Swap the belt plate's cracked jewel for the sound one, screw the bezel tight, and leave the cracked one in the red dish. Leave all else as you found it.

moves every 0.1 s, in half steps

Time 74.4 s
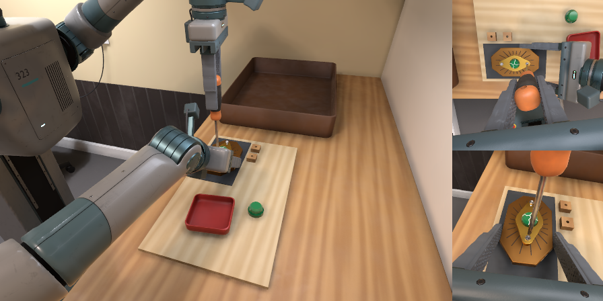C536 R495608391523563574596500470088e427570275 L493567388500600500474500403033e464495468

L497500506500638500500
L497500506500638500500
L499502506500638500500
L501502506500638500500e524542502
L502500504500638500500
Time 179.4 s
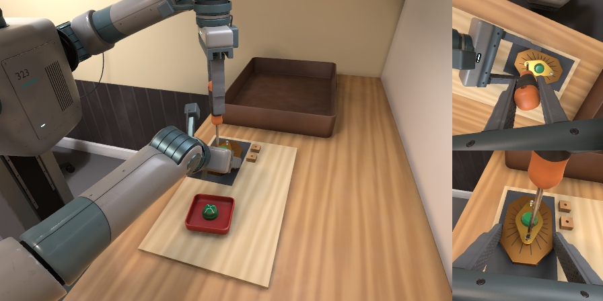C536 R495608391523563574595500470088e427569274 L495570388500600501489499599032e474516469

L498504498500602500500
hold
hold
hold
hold
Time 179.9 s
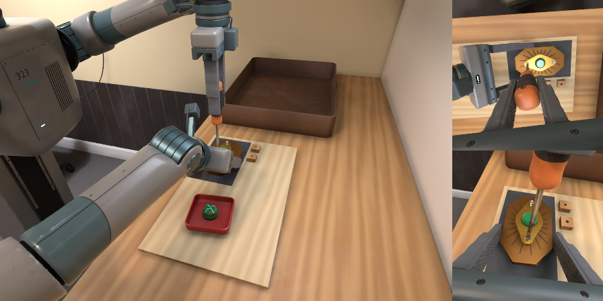C536 R495608391523563574595500470088e427569274 L495570387500600501522499597032e475519468

hold
L500496502
L500488504498494500500
L500488504498456500500
L497488506498410500500
L497494506500376500500e491476505
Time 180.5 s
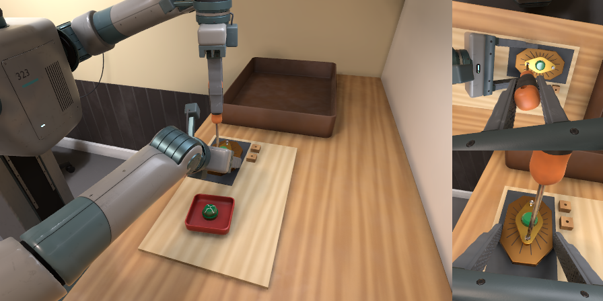C536 R495608391523563574596500470088e427569274 L495568388500600500492500600033e475518468

L497496508500362500500
L497496506500358500500
L495498506500356500500
L495496506498356500500e486466505
L493498505498354500500
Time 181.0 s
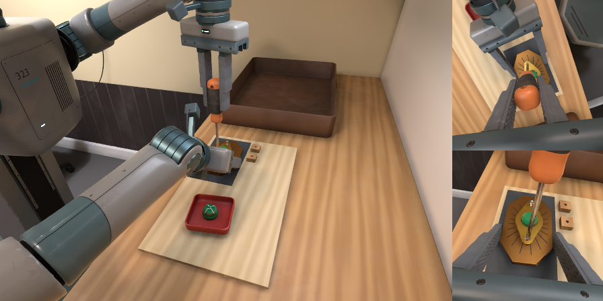C536 R495608391523563574596500470088e427569274 L495568388500600500411500545033e473511470

L494496503500354500500
L494498501500356500500
L494498501500356500500
L494498501500356498500
L494498501500356498500
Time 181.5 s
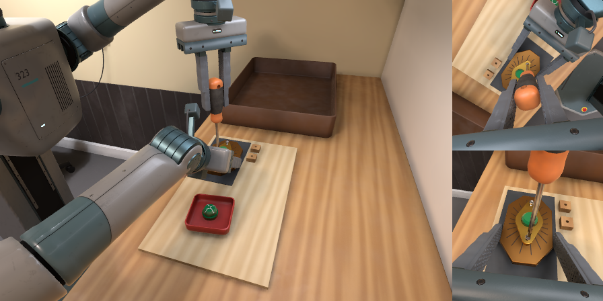C536 R495608391523563574596500470088e427569274 L494568388500600500416500445033e469504470

L494496499500356500500e475458486
L496496498500354500500
L496496498500354500500
L498498498500356498500
L498498498500356498500
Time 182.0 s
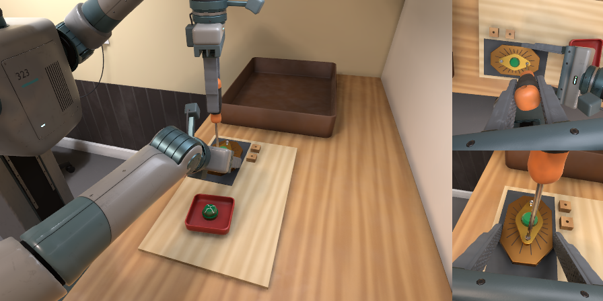C536 R495608391523563574596500470088e427569274 L493568387500600500505500400033e463495467

L500498498500356500500
L500496498500354500500
L502498500500356500500e465462469
L502498500500356498500
L502498500500356498500
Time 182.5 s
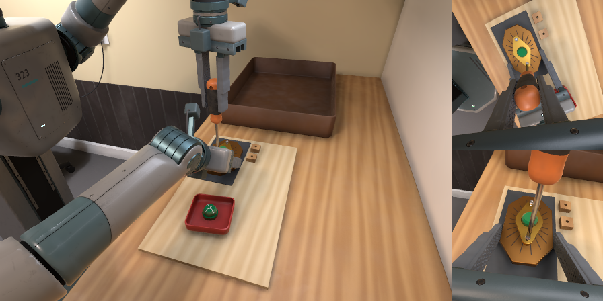C536 R495608391523563574596500470088e427569274 L494568387500600500589500455033e456486462

L502500500500362500500
L502506502500402500500
L500510502500454500500
L498510502500526500500
L496506502500584500500
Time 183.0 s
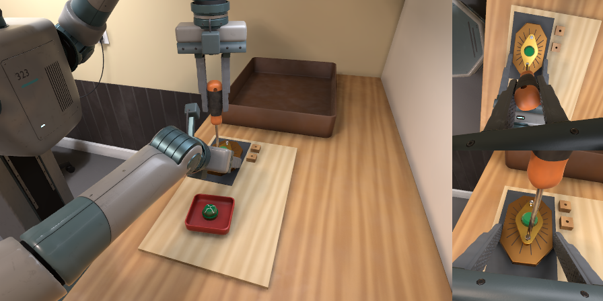C536 R495608391523563574596500470088e427569275 L494570387500600501600500494032e451482458

L496506504500624500500
L495504506498640502500
L495504506498646502500
L495504506498646502500
L497504506498646500500e540548526
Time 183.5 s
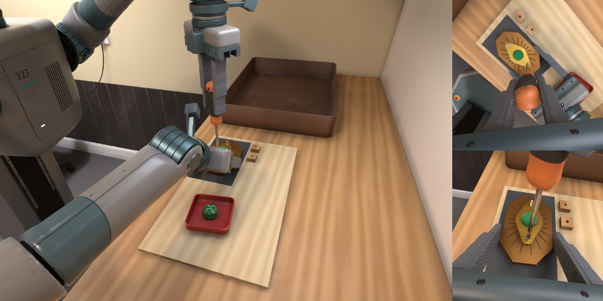C536 R495608391523563574595500470088e427569274 L493570387500600501550501413032e459490464

L497504508498646500500
L499504508498648502500
L499504508498648502500
L501504506500648502500
L501504506498646500500e529548513
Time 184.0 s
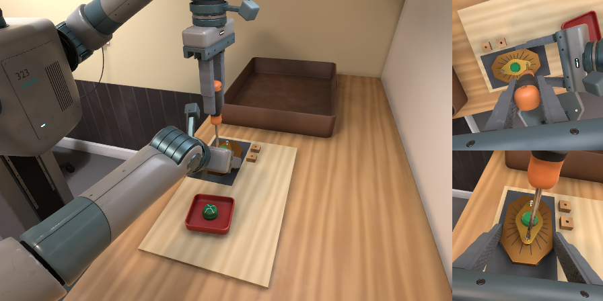C536 R495608391523563574595500470088e427569274 L493570388500600501450501414032e466499469

L501504506498646500500
L502504504498646500500
L504504504500648502500
L504504502500648502500e524546502
L504504502498646502500
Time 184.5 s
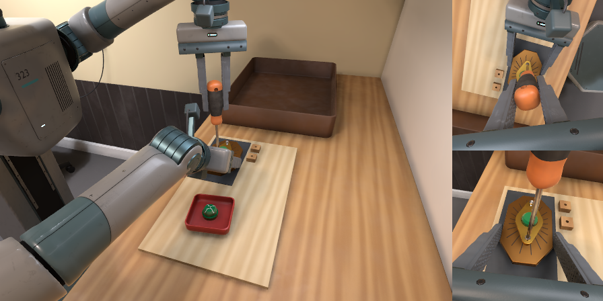C536 R495608391523563574595500470088e427569274 L494570388500600501400500500032e471507470

L504504502498646502500
L504504500498646502500
L502504498498648500500
L502504498500648500500e513536493
L500504498498648500500
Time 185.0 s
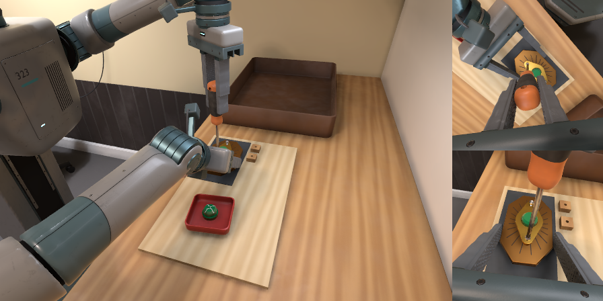C536 R495608391523563574595500470088e427569274 L495570388500600501450499587032e474515469

L500504498498646502500
L500504498498638502500
L498504498500600500500
L498504500500556500500
hold
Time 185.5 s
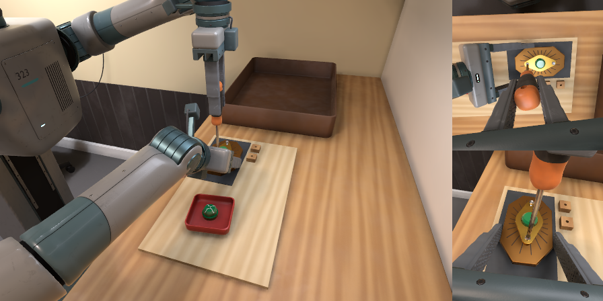C536 R495608391523563574595500470088e427569274 L495570387500600501521499598032e475519468

hold
hold
hold
L500496502
L500488502498494500500
L498488504498456500500
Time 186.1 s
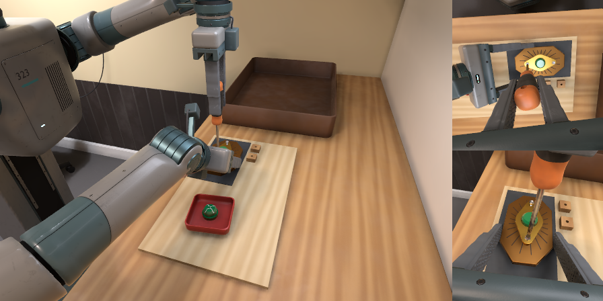C536 R495608391523563574596500470088e427569274 L495569387500600501520499598032e475519468

L497488506498410500500e493478505
L497494508500376500500e490470505
L497496508500362500500
L497496506500356500500
L495496506498356500500
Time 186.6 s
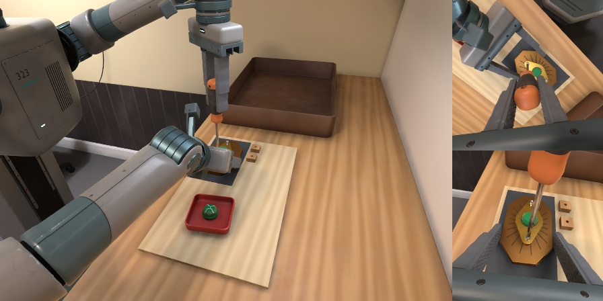C536 R495608391523563574596500470088e427569274 L495568388500600500436500577033e473514469

L495496506500356500500
L493498505500356500500
L494498503500356500500
L494498501500354500500e482464496
L494496501500354498500
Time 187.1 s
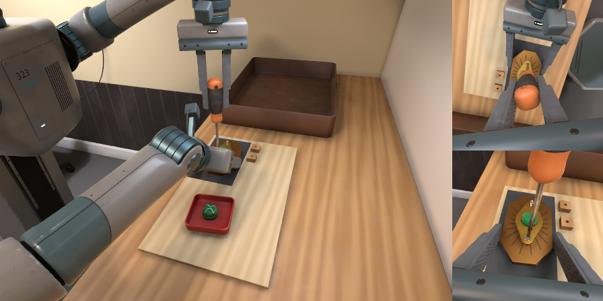C536 R495608391523563574596500470088e427569274 L494568388499600500401499484033e471507470

L494498499500356498500
L494498499500356498500
L494498499500356500500
L496498500498356500500e475460486
L496496498498356500500
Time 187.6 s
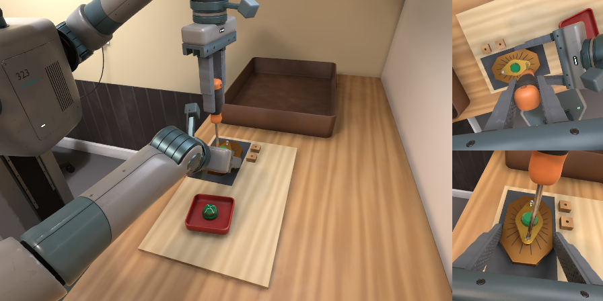C536 R495608391523563574596500470088e427569274 L493569388500600500464500407033e466499469

L498496498500354500500
L498496498500354500500
L500498498500354500500
L500498500500356498500
L500498500500356500500
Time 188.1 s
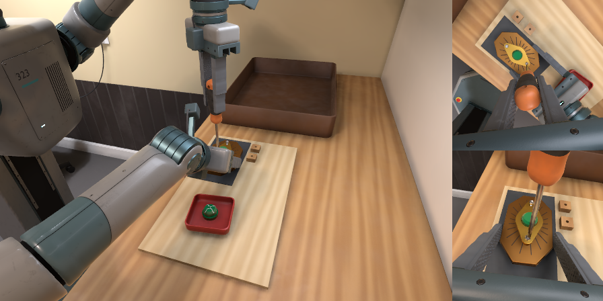C536 R495608391523563574596500470088e427569274 L493569387500600500563500423032e459490465

L502496500502356500500
L502498500500356500500e461462460
L502500500500364500500
L502508502500402498500
L500514502500454500500
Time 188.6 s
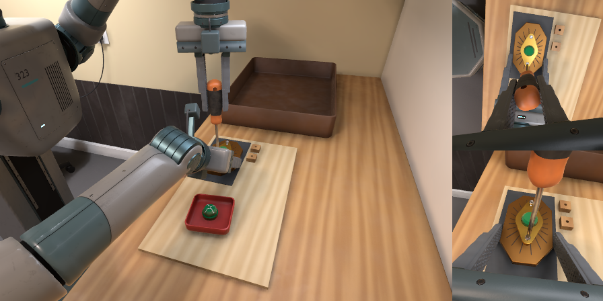C536 R495608391523563574596500470088e427569275 L494569387500600500600500502032e451482459

L498512502500526500500
L496510502500584500500
L496510504500624500500
L495508506498640502500
L495508506498646502500
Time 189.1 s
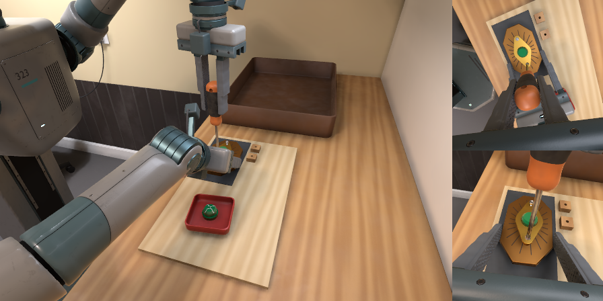C536 R495608391523563574596500470088e427569275 L493570387500600501581500441032e456486461

L497508508498646502500
L497508506498646500500
L497508508498646500500
L499508508498648500500e536550519
L501508506500648502500e535552517
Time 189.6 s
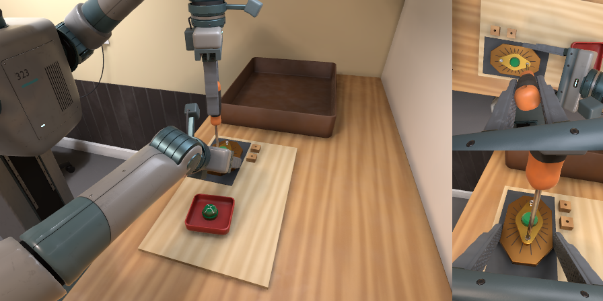C536 R495608391523563574595500470088e427569274 L493570388500600501489501401032e463495467

L501508506500648502500e533550513
L501508506500646500500e531550513
L501508506498646500500e529550513
L503508506498648502500e527550510
L506508505498648502500
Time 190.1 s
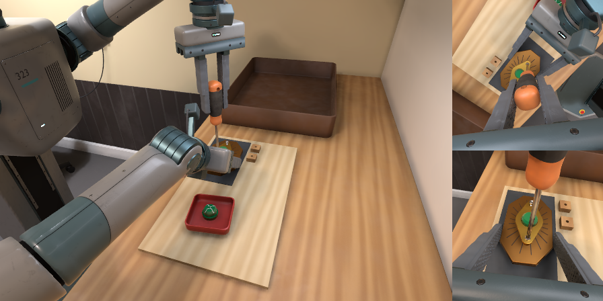C536 R495608391523563574595500470088e427569274 L494570388500600501409501459032e469504470

L506508503500648502500
L504508502500646500500
L504508500498646500500
L504508500498648502500
L504508500498644502500
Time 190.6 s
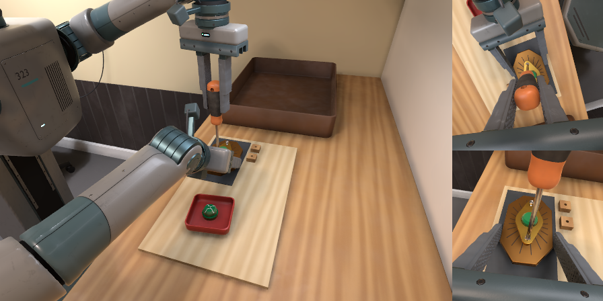C536 R495608391523563574595500470088e427569274 L495570388500600501418500558032e473512470

L502508500498626500500e514534497
L500508500498600500500e510526497
L500508500500566500500e506518497
hold
hold
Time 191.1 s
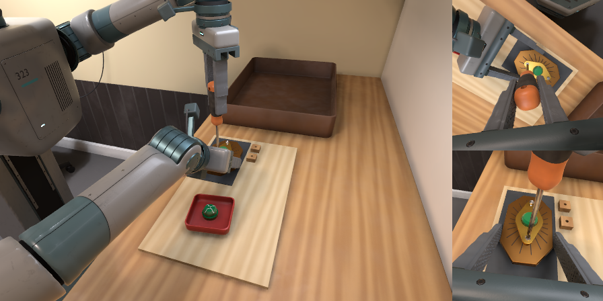C536 R495608391524563574595500470088e427569274 L495570388500600501459499591032e474515469

hold
hold
hold
L500508502498520500500
L500508502498534500500
L500508500498544500500
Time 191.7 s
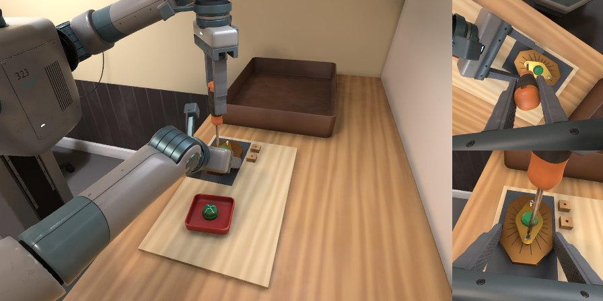C536 R495608391524563574595500469088e427569274 L495570388500600500465500594032e474516469

L498508500500546500500
L498508500500536500500
hold
hold
hold
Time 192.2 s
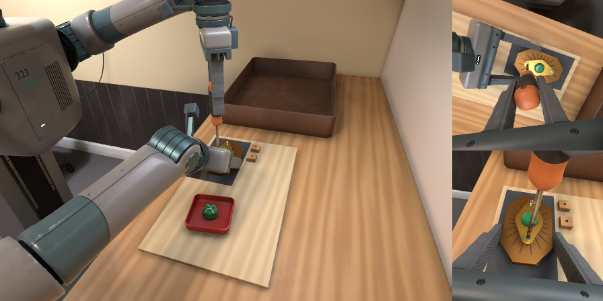C536 R495608391524563574595500469088e427568274 L495570388500600501483499599032e475517469

hold
L500496502
L500486504498504500500
L499476508498490500500
L502470518498476500500
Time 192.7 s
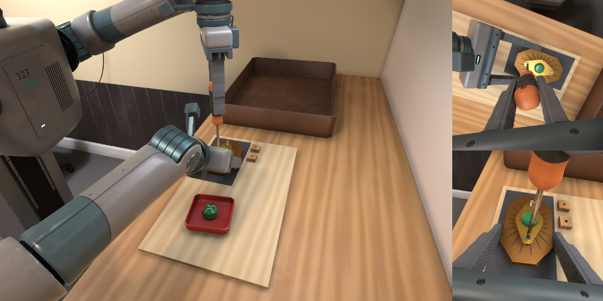C536 R495608391523563574595500470088e427568274 L495569388500600500481500598032e475517469

L507468539500462500500
L513484559500456500500
L519496574500452500500
L523498580500452500500
L518498568500450500500
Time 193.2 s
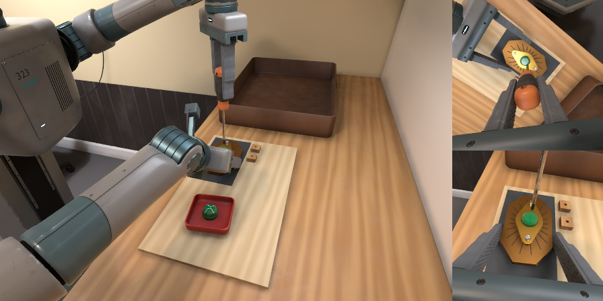C536 R495608391523563574596500470088e427569274 L499566401500600500451500587032e474515479

L511498551500446500500e494490540
L503498530500422500500e492482523
L498498518500396500500e489476511
L495498508500376500500e488474503
L493500505500366500500e488472501
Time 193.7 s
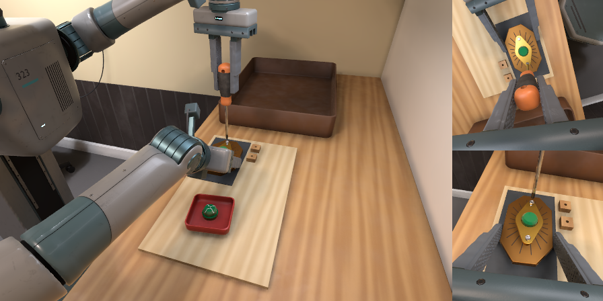C536 R495608391523563574596500470088e427569274 L500566406500600500407500538032e472510485

L494500503500364500500
L494500501500362500500
L494500501498362500500
L494498501500362500500e482466494
L496498500500362498500
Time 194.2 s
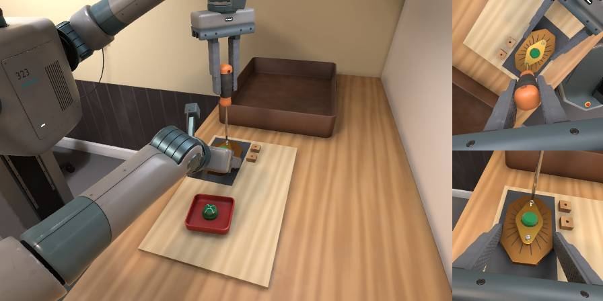C536 R495608391523563574596500470088e427569274 L499567406499600500418500443032e469504485

L496498500500362498500
L496498498500362498500
L496498498498362500500e479464484
L498498498500362500500
L498498498500362500500
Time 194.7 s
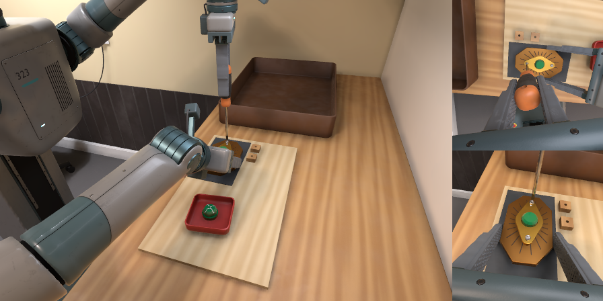C536 R495608391523563574596500470088e427569274 L499567405500600500503500400032e464495483

L498498498500362500500
L500500498500362498500e472460473
L500500500500362500500
L502498500500362500500
L502498500500362500500
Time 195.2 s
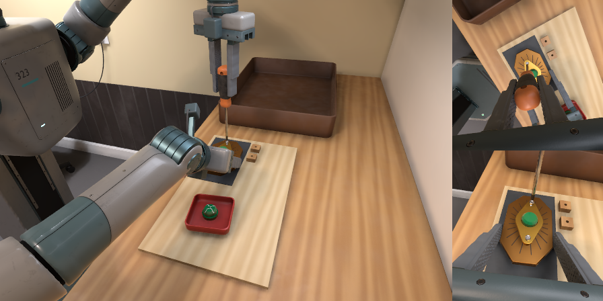C536 R495608391523563574596500470088e427569274 L499567404499600500586500448032e458487478

L502498500500370498500
L500498502500408498500
L500498502500450500500
hold
L500498502500494500500
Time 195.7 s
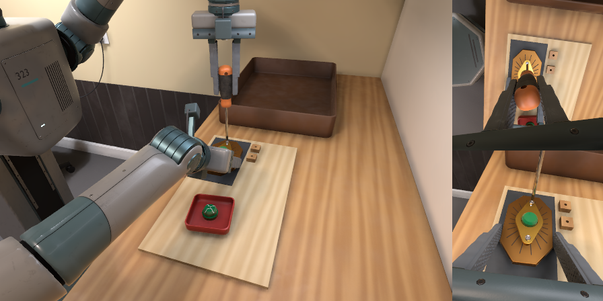C536 R495608391523563574596500470088e427569274 L499567404500600500600500497032e454482474

hold
hold
hold
L498502502
L498506502
L498510502
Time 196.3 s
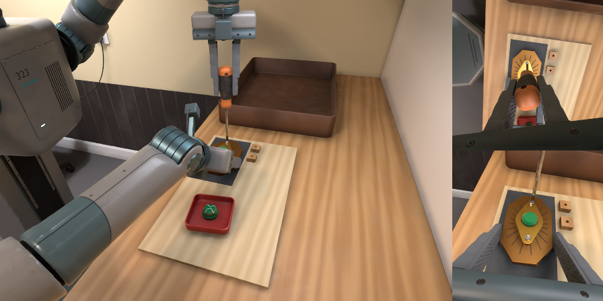C536 R495608391523563574596500470088e427569274 L499568404500600500600500497032e454482474

L496512504500508500500
L496510504500546500500
L494506501498590500500
L494506503500624502500e534542525
L495506506498638502500
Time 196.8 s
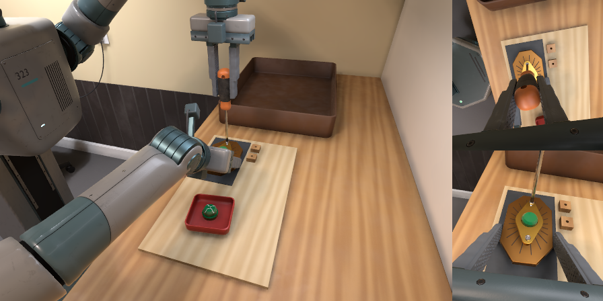C536 R495608391523563574596500470088e427569274 L499569404501600501591500458032e457486476

L495506506498644502500
L495506506498646502500
L497506506498646502500
L497506508498646502500
L497506508498646502500e530550521
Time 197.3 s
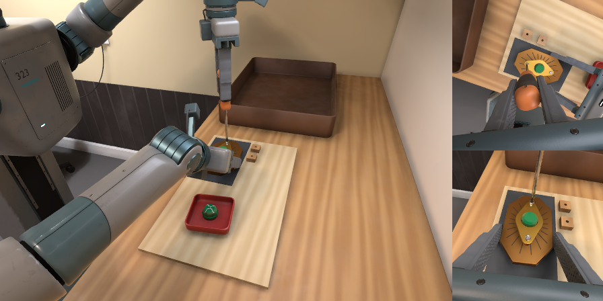C536 R495608391523563574596500470088e427569274 L498569405500600501510501401032e464495482

L499506508498646502500
L499506506498646502500
L501506506500646502500
L501506506498646502500
L502506504498646502500e523546508
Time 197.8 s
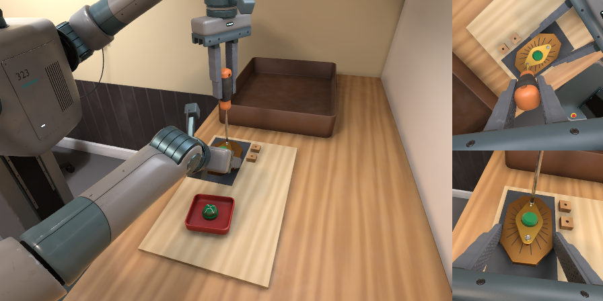C536 R495608391523563574595500470088e427569274 L499569406500600501419501441032e469504485

L504506504498646502500
L504506502498646502500
L504506502500646502500
L502506500498646502500
L502506500498646502500e518540498
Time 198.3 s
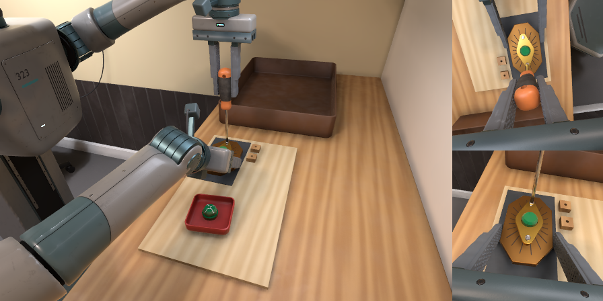C536 R495608391523563574595500470088e427569274 L500569406500600501409500541032e473512485

L502506500498646502500
L502506498498646502500
L500506498500646502500
L500506496500644500500
L498506498500638502500e511532493
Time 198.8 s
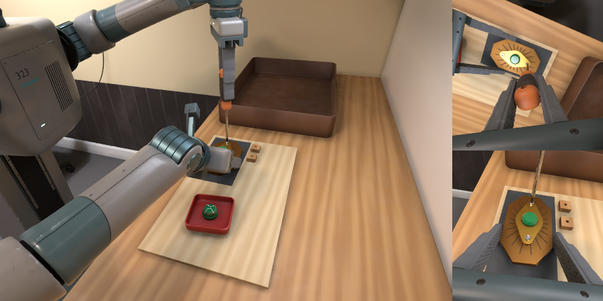C536 R495608391523563574595500470088e427569274 L500569405500600501489499599032e475518484

L498506498498600502500
hold
hold
hold
L498504502500502500500
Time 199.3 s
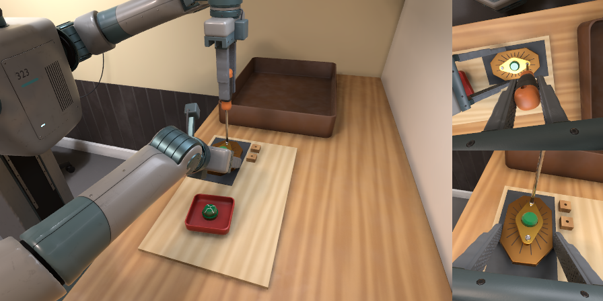C536 R495608391523563574595500470088e427569274 L500569405500600500532500595032e476520484

hold
L498500502
L498492502e496488500
L498488502498476500500e488466503
L498486504498430500500e484456505
L497490506500390500500
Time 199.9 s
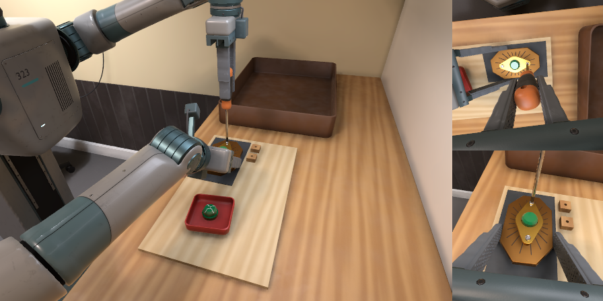C536 R495608391523563574596500470088e427569274 L500568405500600500519500598032e474516484

L497494508500366500500
L497498508500360500500
L495498508500356500500e486468505
L493498505498356500500
L493498505500356500500
